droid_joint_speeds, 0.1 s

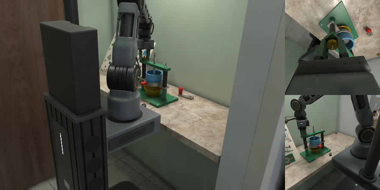R joints -38 15 104 0 60 156, 400 264 213, 1 0 -100, 88 -47 1, 29. Torso joints 460. Base. Camera -517 -776 591, 60 69 -40, 76 -65 2

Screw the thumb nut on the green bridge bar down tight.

[0.00, 0.01, -0.02, 0.00, 0.02, 0.20, 1.00, 0.000, 0.000, 0.000, 0.00]
